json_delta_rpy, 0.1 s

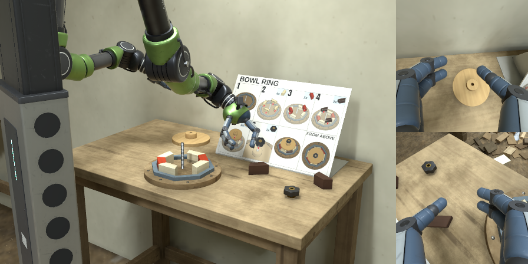R 468 -149 111, -35 -70 -62, -91 40 7, 47, tips 0 -33 145, 12 31 147, -12 31 147. L 495 282 212, 80 12 -59, 16 -99 2, 46, tips 0 32 145, 12 -31 146, -12 -31 146. Base. Camera -436 -1231 600, 54 79 -31, 83 -56 0

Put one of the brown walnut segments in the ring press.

{"right": {"position": {"x": 17.8, "y": -21.8, "z": -1.4}, "rotation": {"roll": 2.2, "pitch": -0.8, "yaw": 1.2}}, "left": {"position": {"x": 1.1, "y": -27.5, "z": -4.0}, "rotation": {"roll": -0.1, "pitch": 0.0, "yaw": -2.5}, "grip": 0.37}}
